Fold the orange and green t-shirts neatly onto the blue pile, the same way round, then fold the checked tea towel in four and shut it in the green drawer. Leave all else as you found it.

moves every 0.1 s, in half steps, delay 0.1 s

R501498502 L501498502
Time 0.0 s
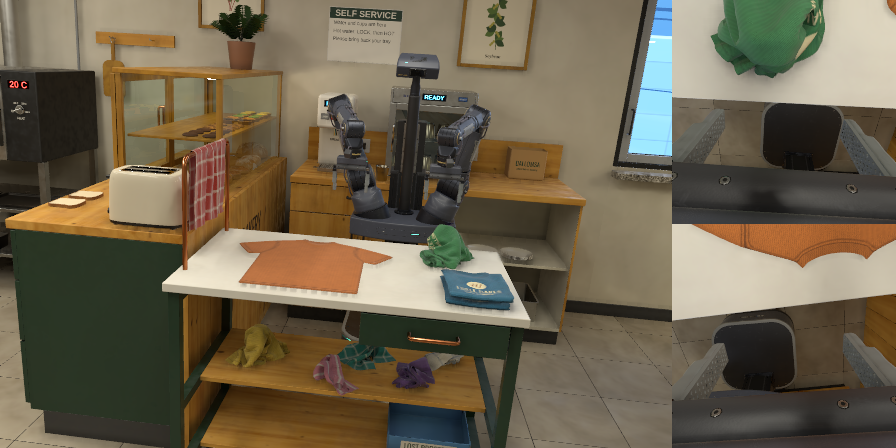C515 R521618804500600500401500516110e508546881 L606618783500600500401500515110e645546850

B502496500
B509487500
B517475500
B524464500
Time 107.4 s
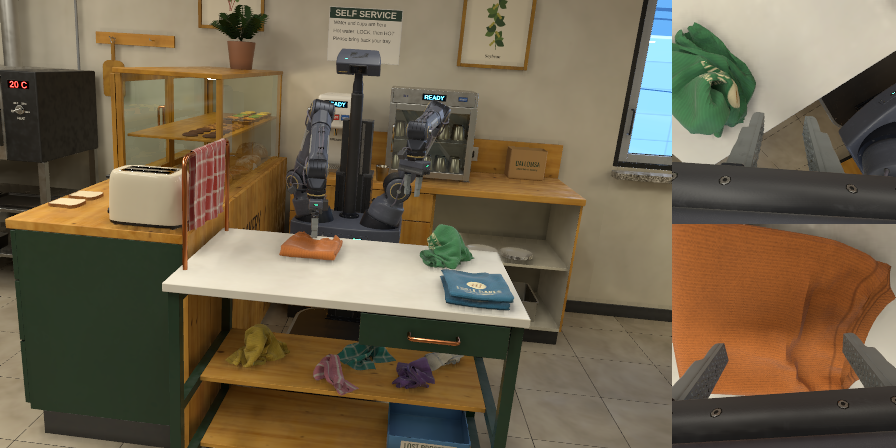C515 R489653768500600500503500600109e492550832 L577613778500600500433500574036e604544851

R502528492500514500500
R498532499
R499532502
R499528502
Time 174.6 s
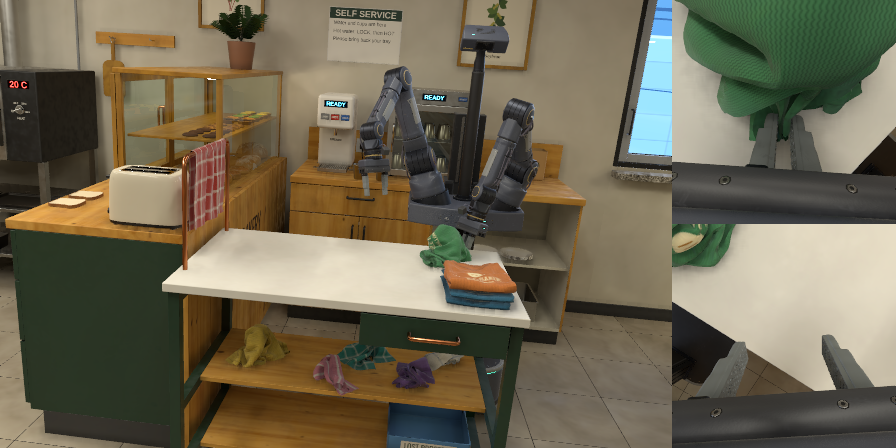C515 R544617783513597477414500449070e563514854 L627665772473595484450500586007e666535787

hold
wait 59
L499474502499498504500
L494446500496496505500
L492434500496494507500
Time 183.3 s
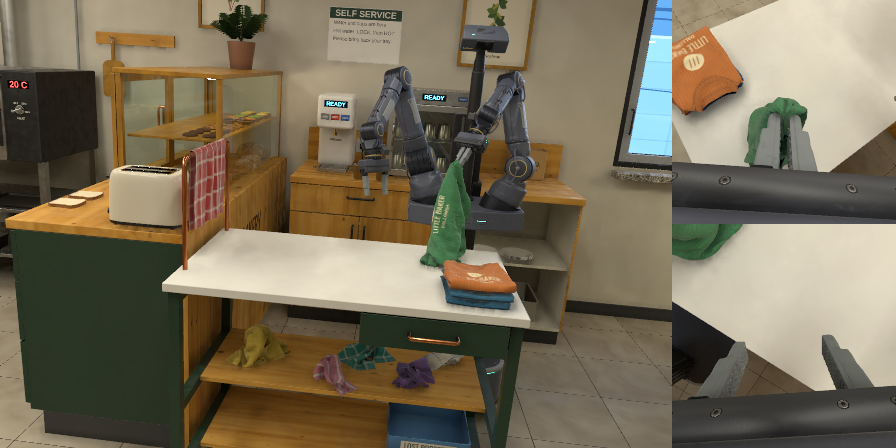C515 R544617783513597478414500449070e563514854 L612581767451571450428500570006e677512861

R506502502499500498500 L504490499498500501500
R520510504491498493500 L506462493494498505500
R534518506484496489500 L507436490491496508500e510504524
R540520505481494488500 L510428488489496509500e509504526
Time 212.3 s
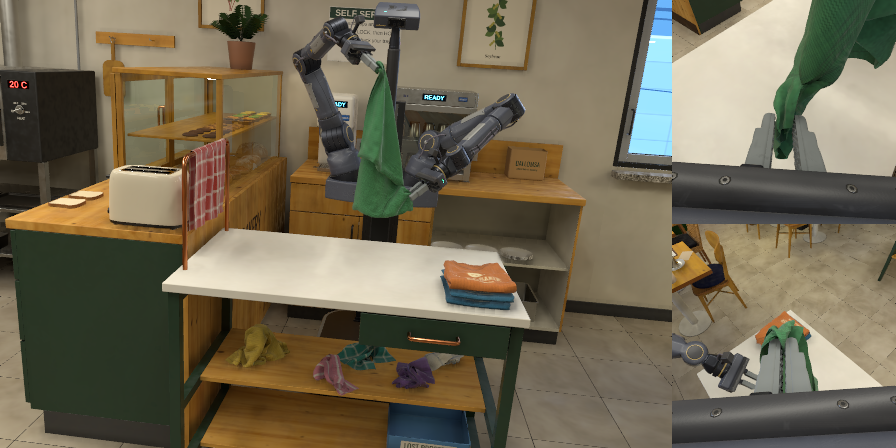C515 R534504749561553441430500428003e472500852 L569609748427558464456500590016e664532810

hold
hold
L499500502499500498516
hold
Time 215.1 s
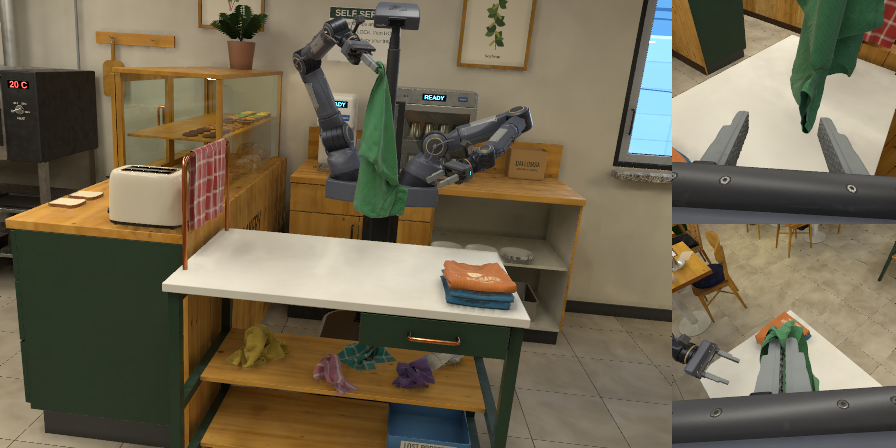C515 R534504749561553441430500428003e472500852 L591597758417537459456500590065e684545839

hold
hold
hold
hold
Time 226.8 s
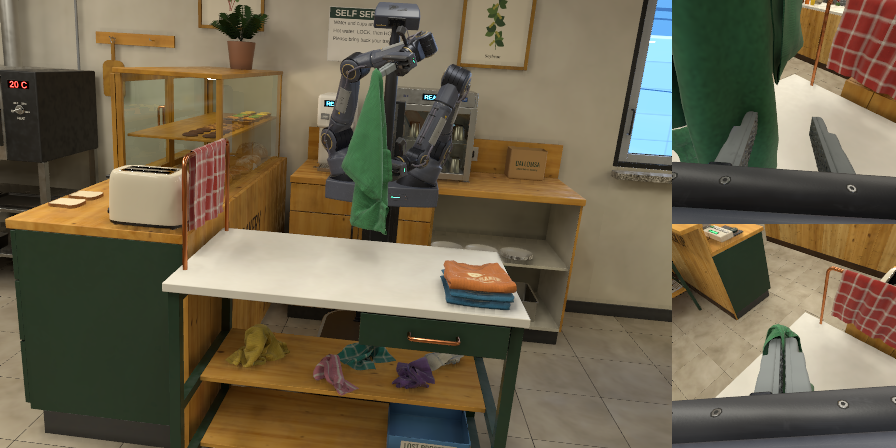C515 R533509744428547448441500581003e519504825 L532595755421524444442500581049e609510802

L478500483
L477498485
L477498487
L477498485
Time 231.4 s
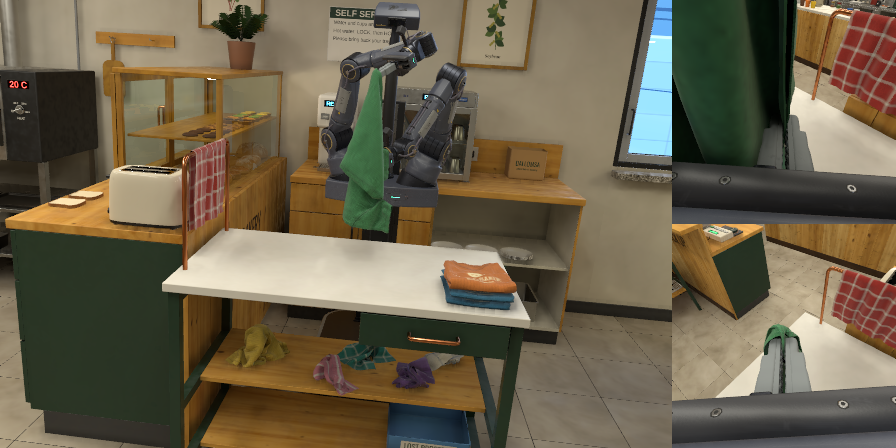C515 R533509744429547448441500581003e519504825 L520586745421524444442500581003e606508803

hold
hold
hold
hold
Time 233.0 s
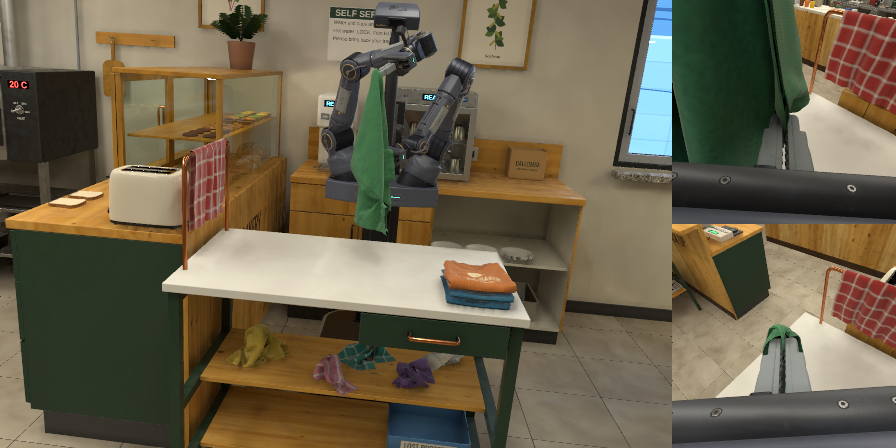C515 R533509744428547448441500581003e519504825 L532583756421524444442500581003e614503811

L525492528
L524494526
L514496517
hold
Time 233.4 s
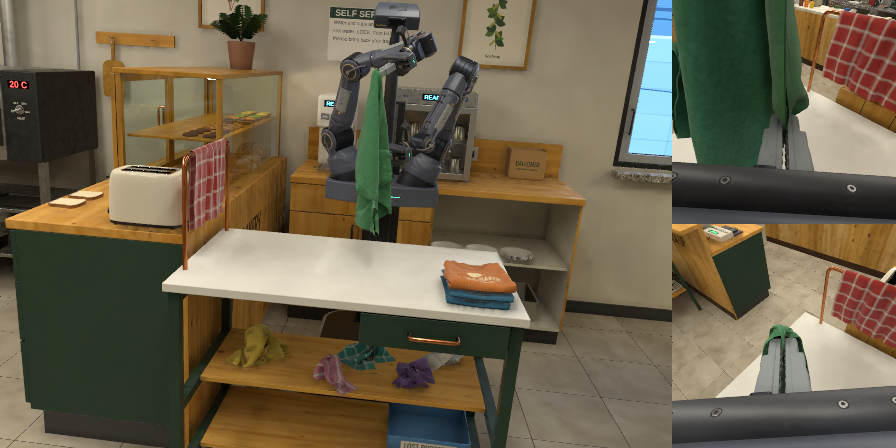C515 R533509744428547448441500581003e519504825 L538582761421524444442500581003e619501816

hold
hold
hold
hold
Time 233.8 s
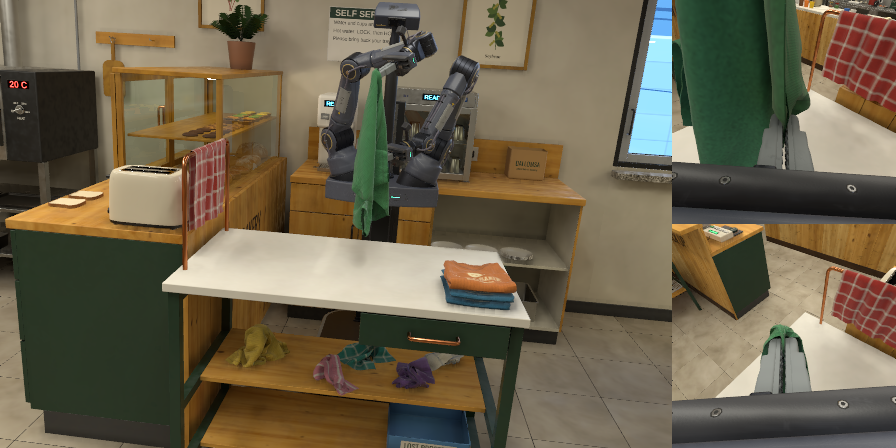C515 R533509744428547448441500581003e519504825 L538582761421524444442500581003e620501817

hold
hold
R481500507501498498500 L511486505501498498500
R461502512501494496500 L525472507504494495500
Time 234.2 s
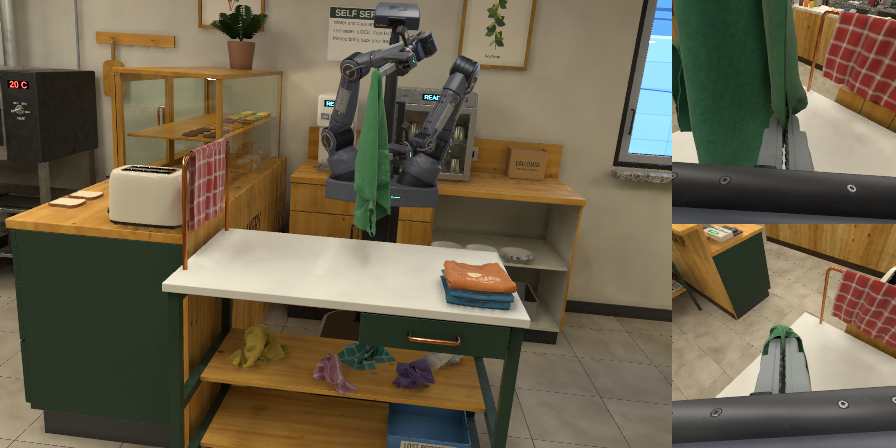C515 R533509744429547448441500581003e519504825 L538582761421525444442500581003e620501817

R451502517501494496500 L528466510506492493500
R454504516502494499500 L524466509504492495500
R455504512503494497500 L527468506504492495500
R455504512503494497500 L527468506506494493500
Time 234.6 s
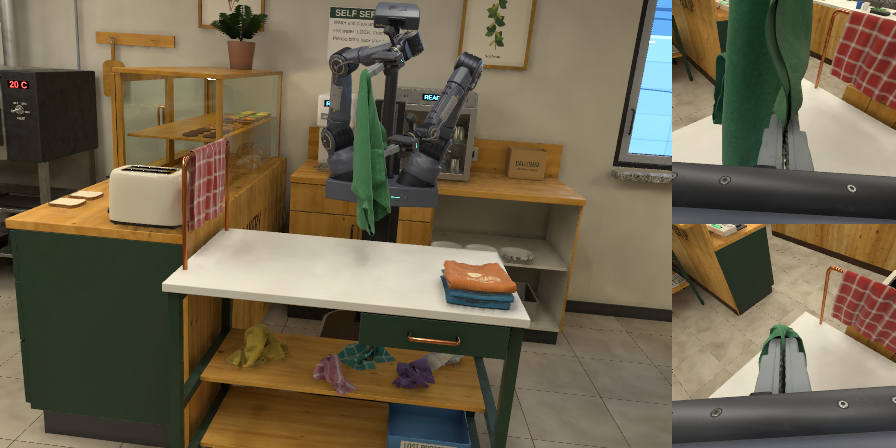C515 R522511747433550445437500577003e506499831 L545574762426530440437500577003e627497832

R454502514503494497500 L529466506506494493500
R454502516503494497500 L529466506504492495500
R454502514503494497500 L527466508504492495500
R454504514503492497500 L523466507506492495500
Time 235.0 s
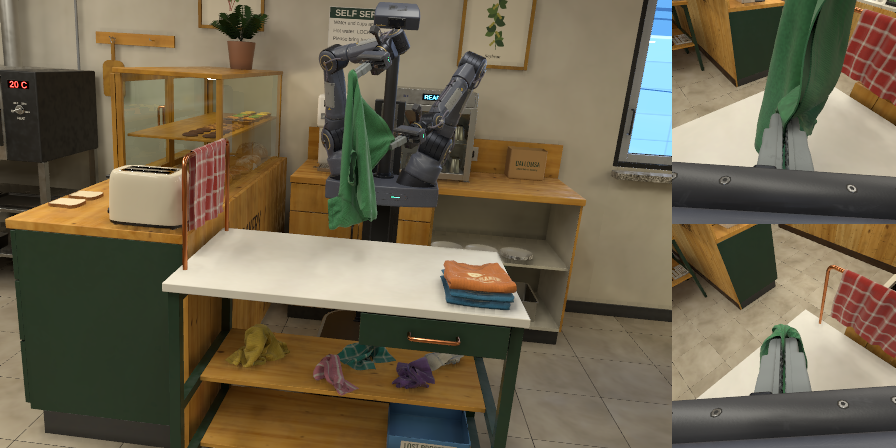C515 R513511749436552443433500575003e498498837 L551568763430535438433500574003e632496842

R458510517501490498500 L518462501506490493500
R462516522501488498500 L509458498506490493500
R469518522501488498500 L503458497506490495500
R474516519502488499500 L504464495503490497500
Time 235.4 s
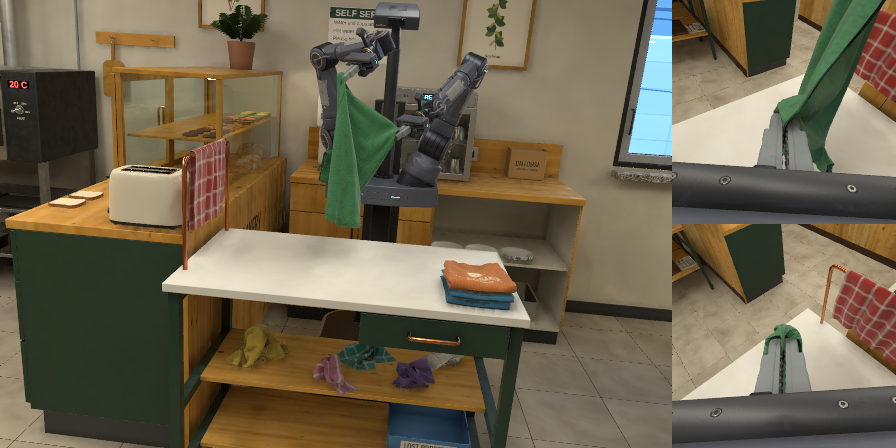C515 R504515753442554438427500568003e487496848 L554558763437541434427499569003e637497854

R474514518502488501500 L506466495503492497500e516508509
R469516520500488500500 L506460495506490495500e521508506
R466520525501486498500 L506450495507488496500
R463522527502486499500 L507450496507488496500
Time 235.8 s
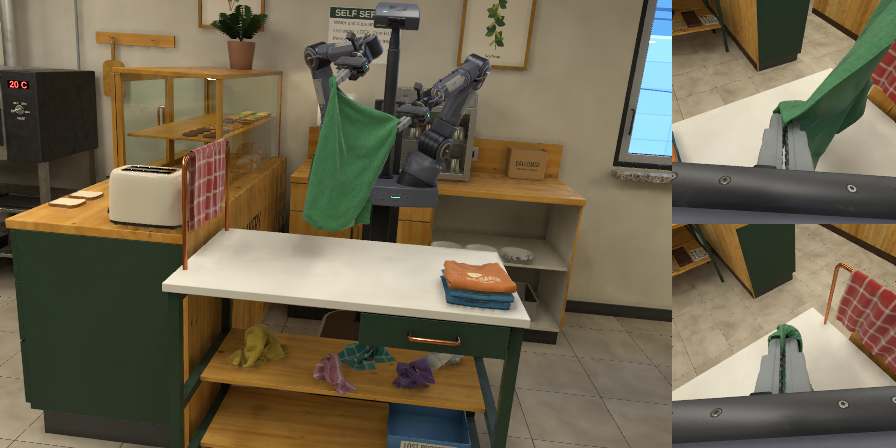C515 R497519757449554434421500561003e482496859 L555550761443546431423499563003e640498855

R464522525502486499500 L506452495506488493500
R464520523502484499500 L506452495506488493500
R464520525502484499500 L506452493506488495500
R462520524501484498500 L506452495506488495500
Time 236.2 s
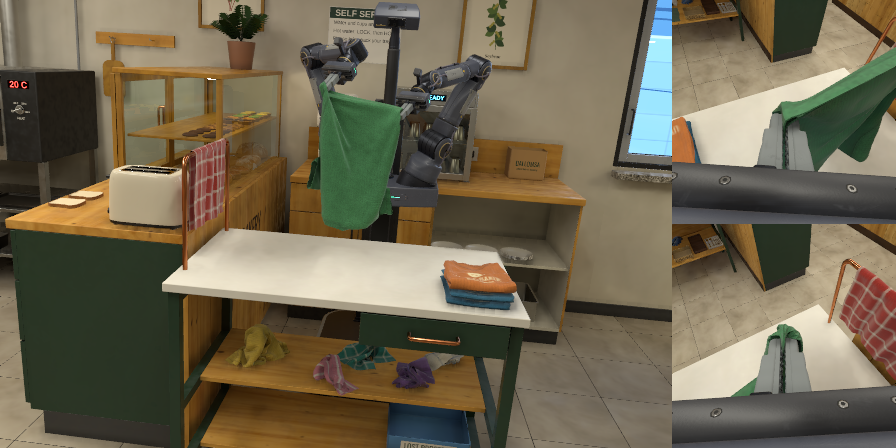C515 R490523762456556430415499552003e478496869 L557541760451551430418499557003e641499855

R464520523501486498500 L506454495507488496500
R464520525502486499500 L506454495507488496500
R467520522502486499500 L506458493506488495500
R479510515 L505474497
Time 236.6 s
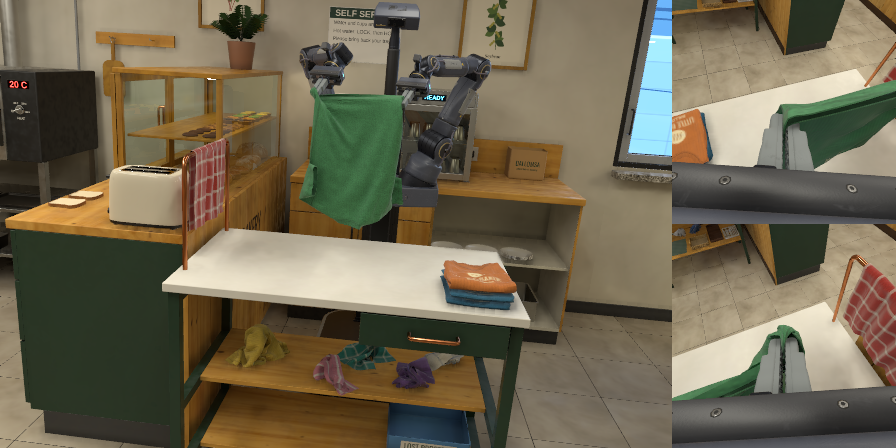C515 R483528766466557426409500542003e477498882 L557531758459557429413500550003e639498854

hold
R498500501
hold
hold
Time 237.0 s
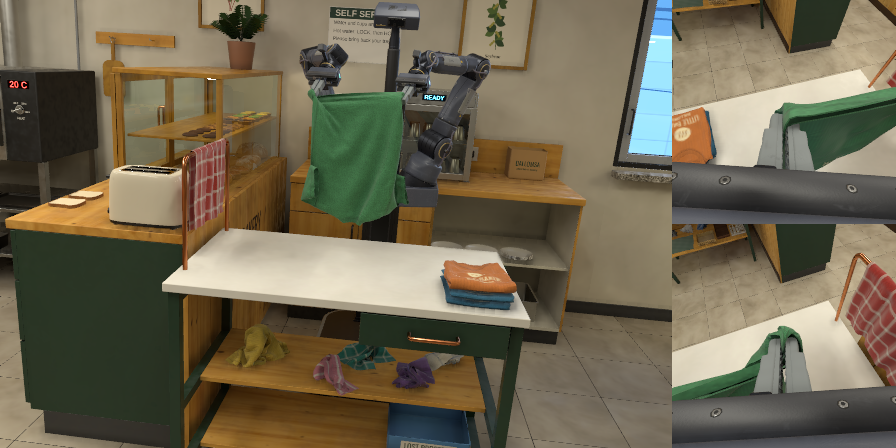C515 R481529767468558425408501540003e477499886 L557529758461557428412500548003e638498853

hold
hold
hold
hold
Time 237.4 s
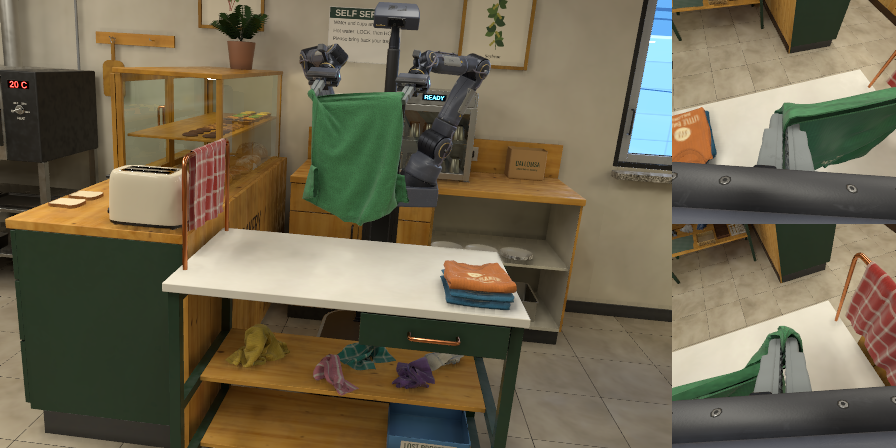C515 R481529767468558425408501540003e477499886 L557529758461557428412500548003e638498853

hold
hold
hold
hold
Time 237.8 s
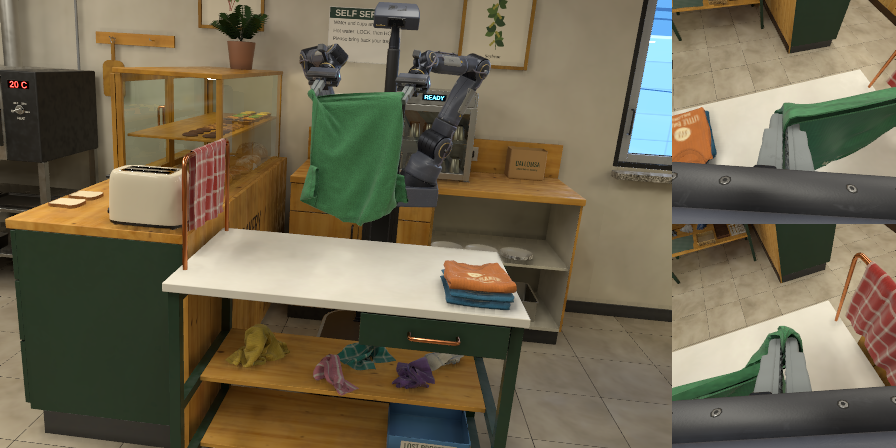C515 R481529767468558425408501540003e477499886 L557529758461557428412500548003e638498853

hold
hold
hold
hold
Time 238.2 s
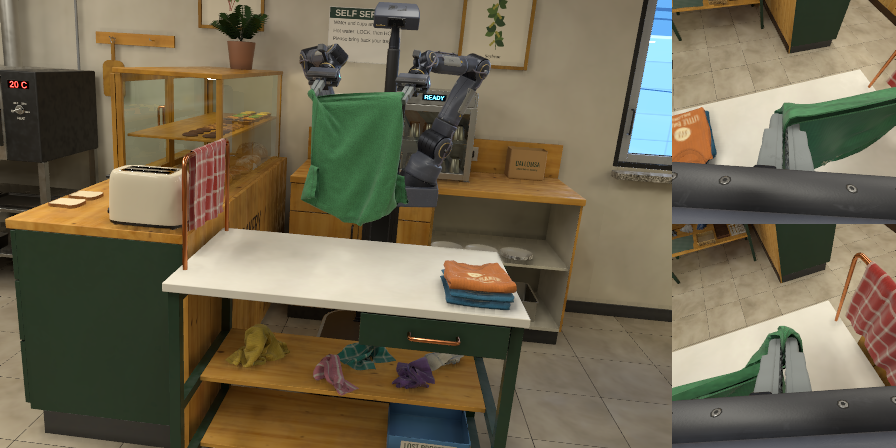C515 R481529767468558425408501540003e477499886 L557529758461557428412500548003e638498853

hold
hold
hold
hold
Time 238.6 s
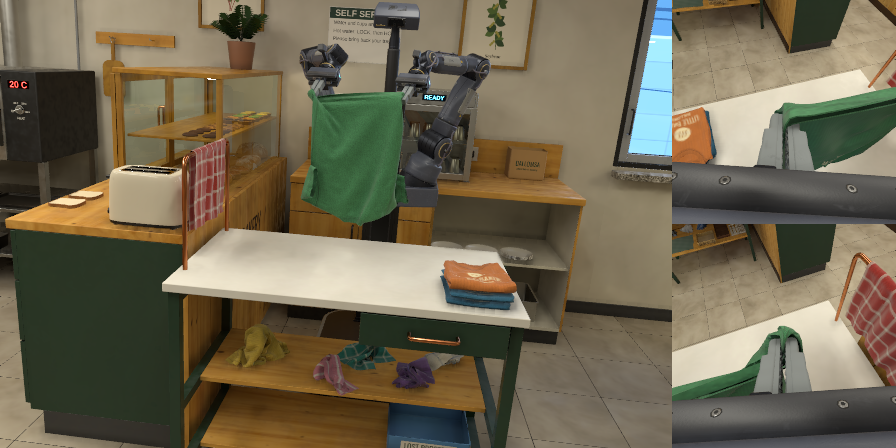C515 R481529767468558425408501540003e477499886 L557529758461557428412500548003e638498853

hold
hold
hold
hold
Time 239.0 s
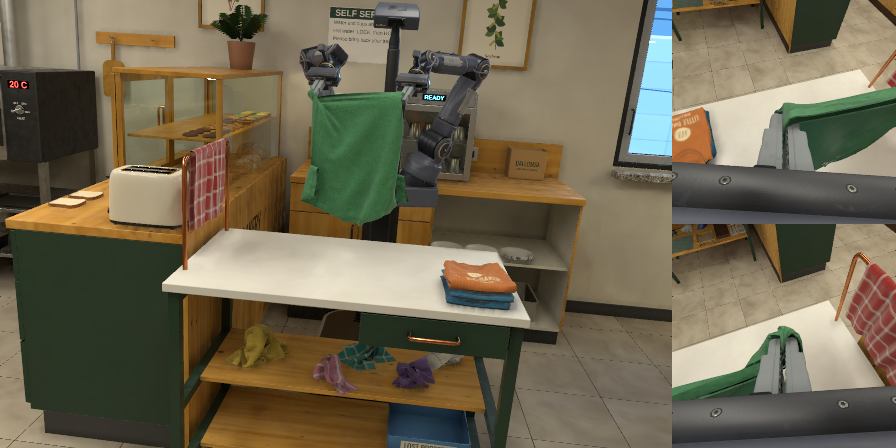C515 R481529767468558425408501540003e477499886 L557529758461557428412500548003e638498853

hold
hold
hold
hold
hold
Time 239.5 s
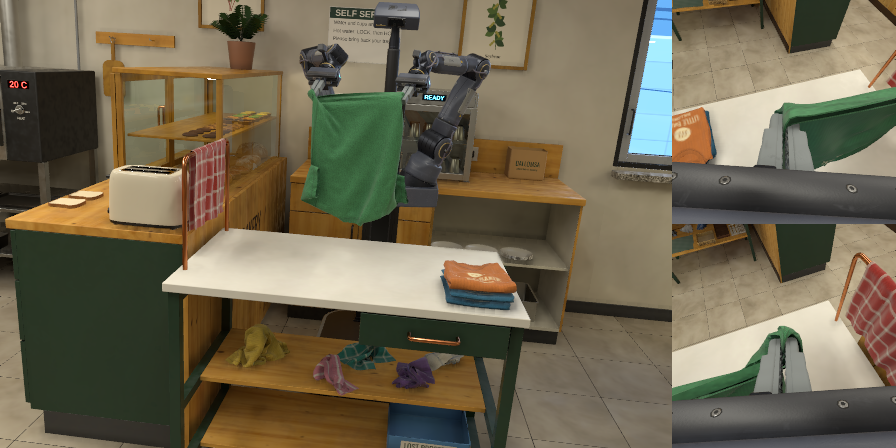C515 R481529767468558425408501540003e477499886 L557529758461557428412500548003e638498853

hold
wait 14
R495500488499500502500 L500500485
R495500474 L498500472
R493500465499500502500 L496500463
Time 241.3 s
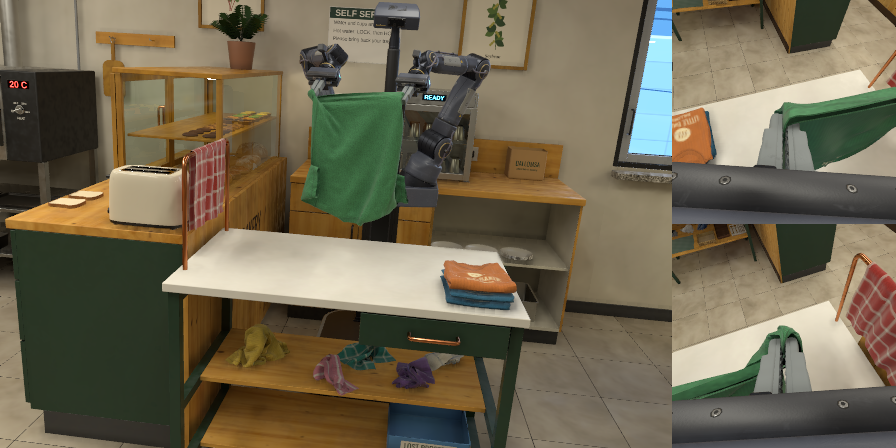C515 R481529767468557425408501540003e477499885 L557529757461557428412500548003e638497852

R495498465 L498500464498498501500
R495498467499500504500 L497498466
R495498467 L495498465498500501500
R494498457498500501500 L496500455498500501500
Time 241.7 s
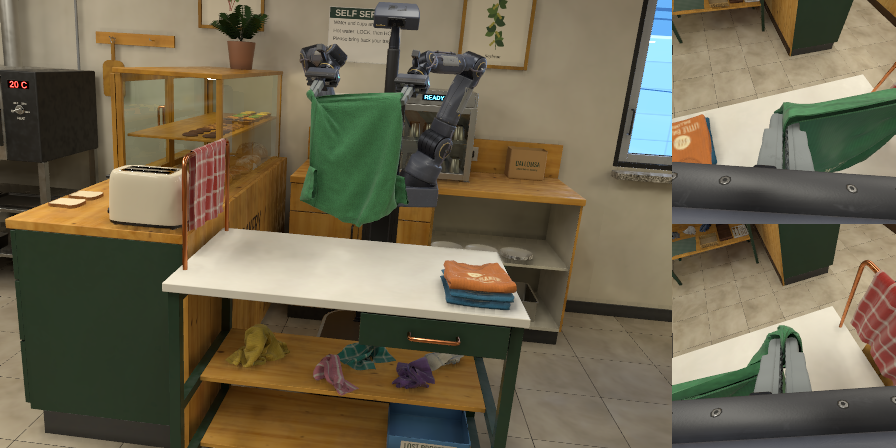C515 R481529759468557424408500539003e477497879 L555529749461557428412500548003e633496848

R491502445498500501500 L497502445
R489502438 L495502438497498503500
R489500438497500503500 L495500438495498503500
R490500441 L496500441
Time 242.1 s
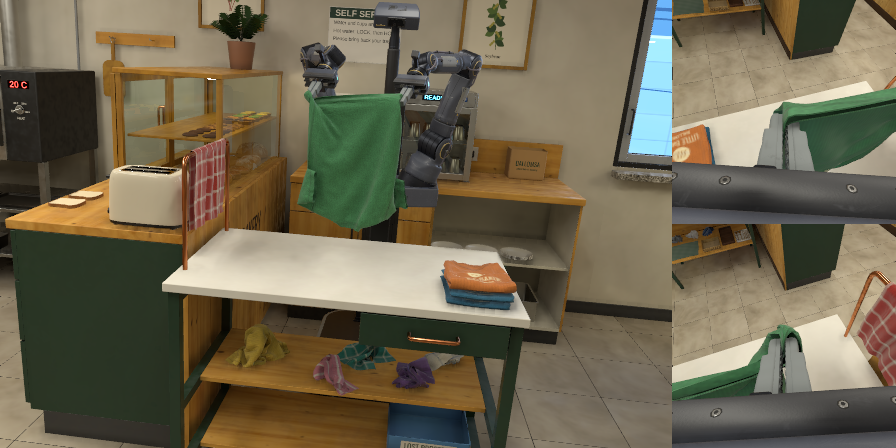C515 R479530748469556423408500538003e478496869 L553530738460556427412500548003e627495841

R490500441498500501500 L496500441496500501500
R490500441498500501500 L496500441
R489502438497500503500 L495500438497500503500
R489502438 L495500438
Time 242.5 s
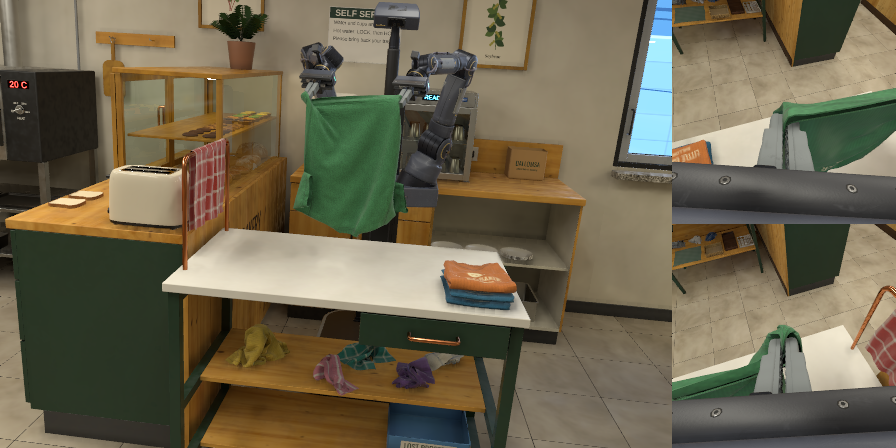C515 R477530733469554422407500537003e479497854 L551530723460554426412500548003e619496830

R491500439498502501500 L497502439495498503500
R490500441498500501500 L497502439
R490502441497500503500 L497500439
R490502441 L497500439498500501500
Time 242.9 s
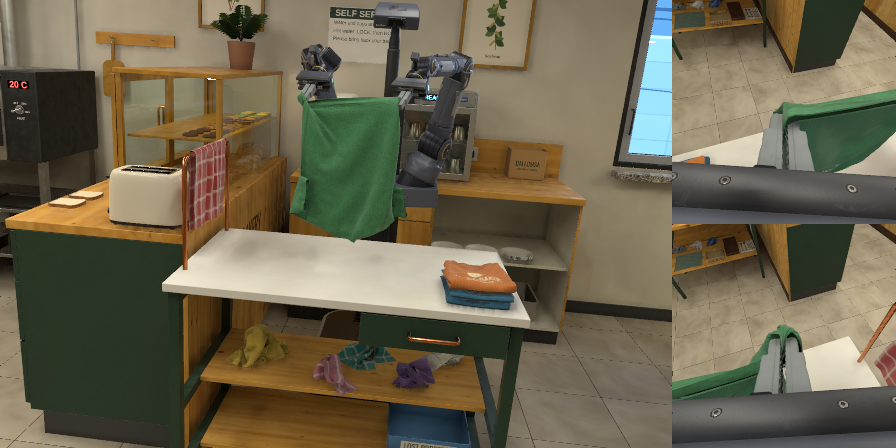C515 R475531721469553421407500537003e480499845 L549531711459552425412500548003e615498822

R491502439498500501500 L497500439495500503500
R490500441496500501500 L499500439
R488500440 L497498439
R490500441498500501500 L497500439496498501500
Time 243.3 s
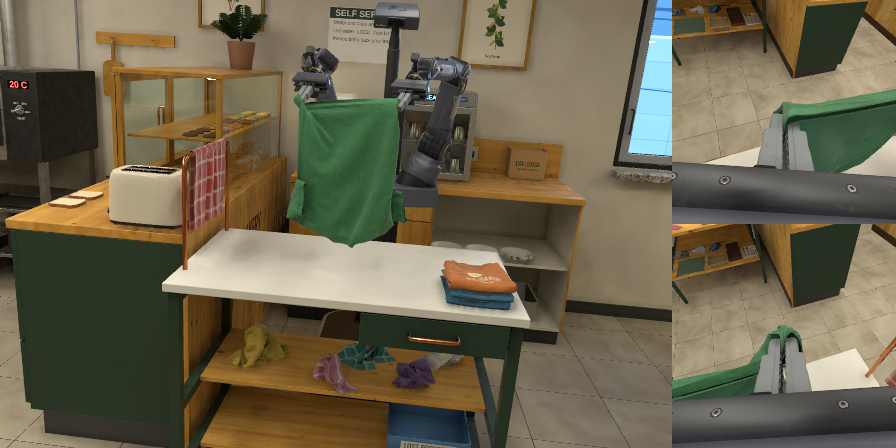C515 R473531708469551420407501536003e481503833 L547531698458551425412500548003e610503811

R490502441498500501500 L497500439
R488502440497500503500 L499500439495498503500
R490504441 L498500441
R492506454 L501504452
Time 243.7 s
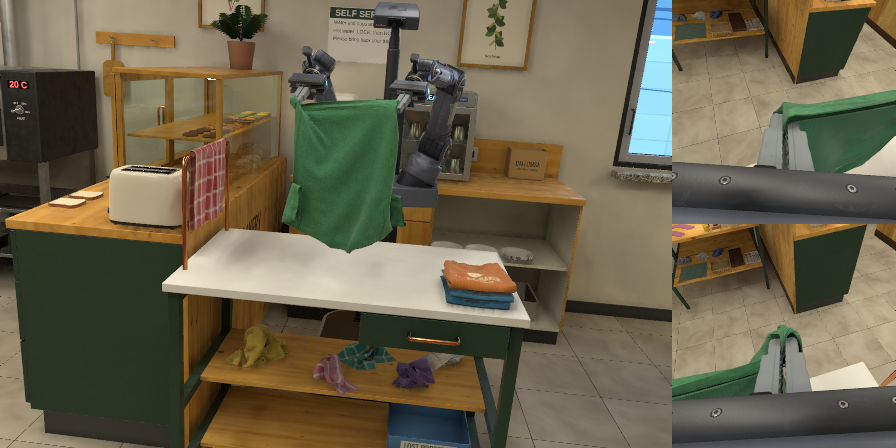C515 R471531694470549419406500535003e483510820 L545532685458549424412500548003e604511800

R494508469498502501500 L502508465
R495508476 L501508473496500501500
R495510476 L503508474
R495512474 L504510472
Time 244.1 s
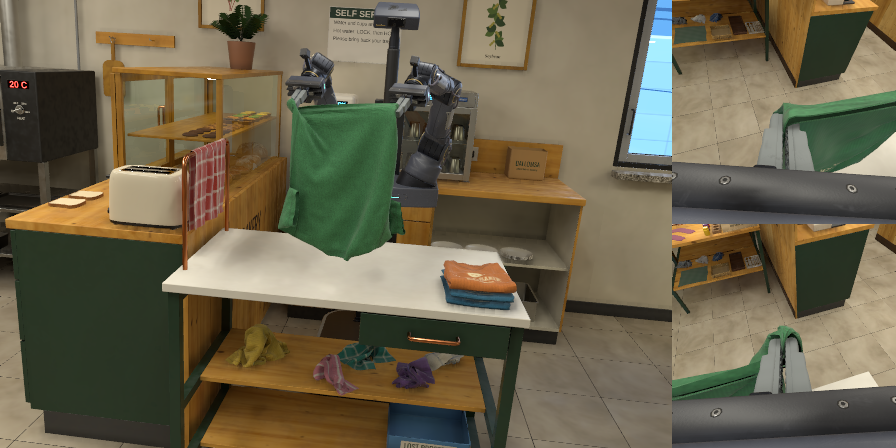C515 R469533686469548418406500535003e485516812 L544534676458548423412500548003e600518792

R493514473499500502500 L502510471498498501500
R493514473 L502508471
R494510477498502501500 L501508475
R498508487 L504504485
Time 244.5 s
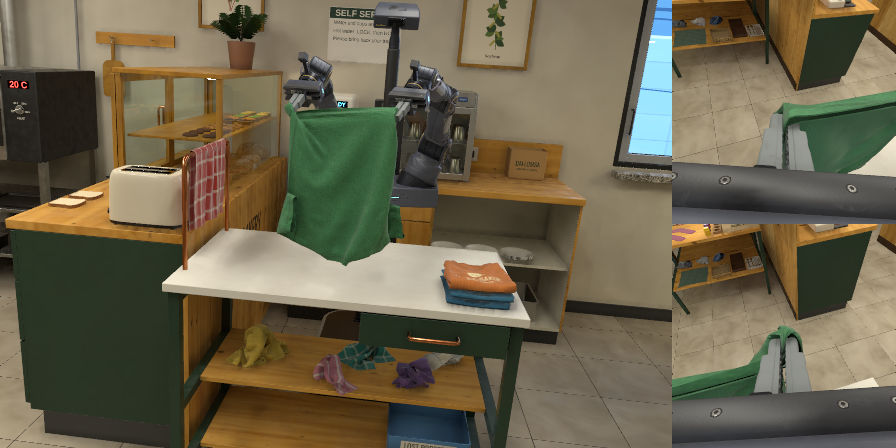C515 R468536679470548418406500535003e486523805 L543536670458548423412500548003e596526787

hold
L508496502
hold
R497500503
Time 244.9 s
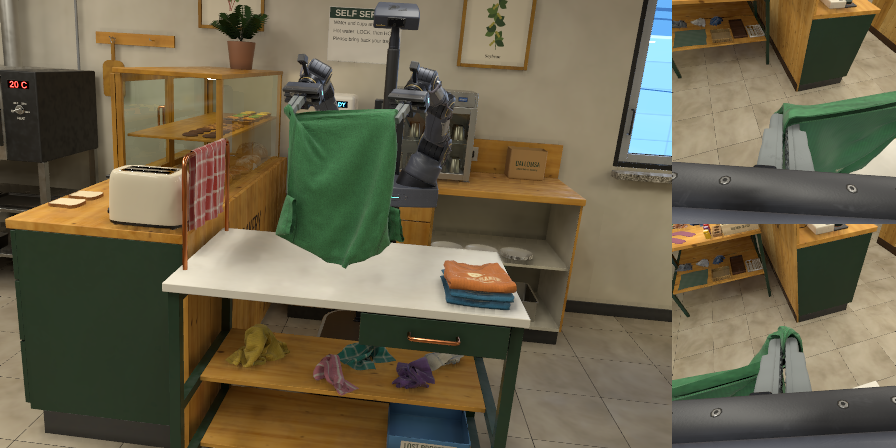C515 R468536677469547417406500535003e487525803 L542537668458548423412500548003e594529785

R497502503 L506500502
R499518510502502501500 L506516508
R500538521504504499500 L509534519501498498500
R502548528504504499500e484486518 L511546526502498499500
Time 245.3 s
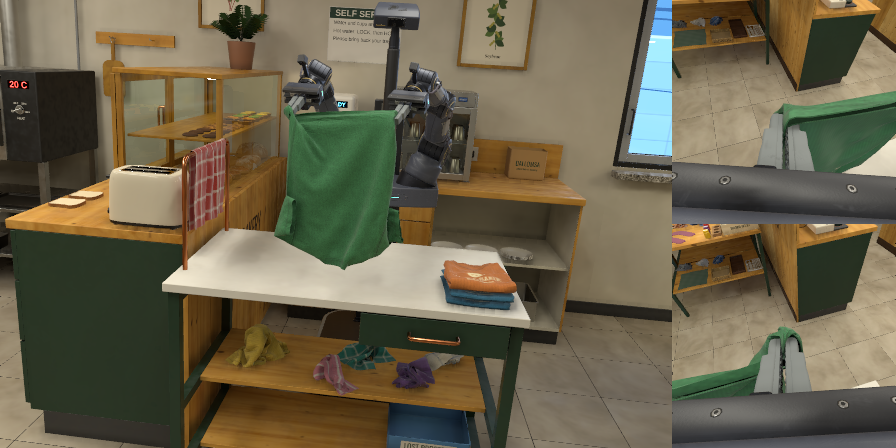C515 R468538678469547417406500535003e487524804 L542539668458548423412500548003e595528785

R502552528504504499500e485486516 L511550526504500499500
R502550530506504500500e493484517 L511548528505500497500
R502546536507504498500e499482518 L511542534503502497500
R505542541507506498500e500482521 L511540541503502497500
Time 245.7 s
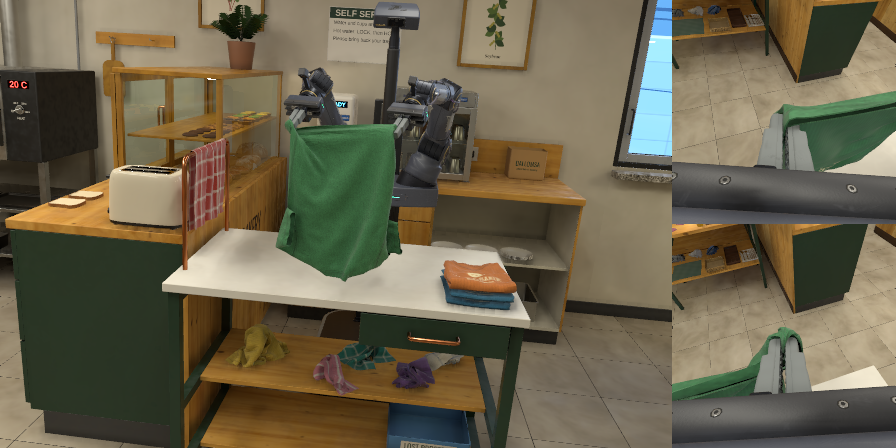C515 R469549683468550420407500537003e484519809 L543549674458551425412500548003e601521790

R504542543507506498500 L511538541505502497500
R503542540507506498500 L511540541505502497500
R502544542507506498500 L511544541505502497500
R505546547507508498500 L513542543505502497500
